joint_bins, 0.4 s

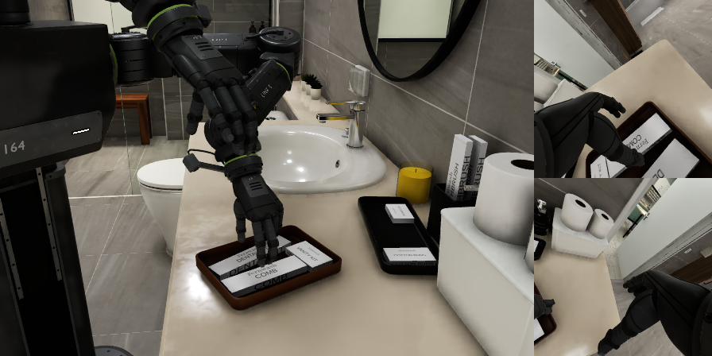R joints 134 14 -113 101 -87 67 -95, 507 22 1088, 0 0 -100, 100 0 0, 81, tips 13 -10 103, 18 89 104, 3 90 105, -11 90 102, -24 88 86. L joints 95 54 -113 128 44 -56 70, 461 137 861, 0 0 -100, -94 35 0, 67, tips 12 0 105, 20 -80 106, 6 -79 105, -8 -34 55, -18 -33 50. Torso joints 660. Camera 877 -356 1249, -57 73 -38, 78 62 1

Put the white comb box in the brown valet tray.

128 128 129 127 129 129 127 255 128 128 128 128 128 128 128 128 128 128 128 128 128 128 128 157 132 135 133 166 119 114 222 128 128 128 128 128 128 128 128 128 128 128 128 128 128 128 126
